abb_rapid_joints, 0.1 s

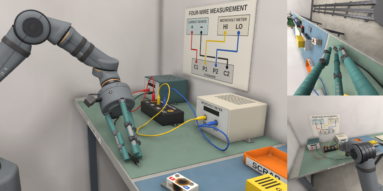R joints -57 92 33 97 -77 74 -50, 340 -279 23, -41 -63 -67, -54 75 -38, 26. Torso joints 553. Base. Camera -176 -633 333, 82 51 -24, 53 -85 0
MoveAbsJ [-56.7,92.4,32.8,96.8,-77.4,74.3,-49.9], vmax, fine, tool0;
g_MoveTo 25.8;
Set_torso [552.9];
Set_base [0.0,0.0,0.0];

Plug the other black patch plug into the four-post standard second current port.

MoveAbsJ [-56.7,92.8,33.4,97.0,-77.5,73.5,-49.2], vmax, fine, tool0;
g_MoveTo 21.4;
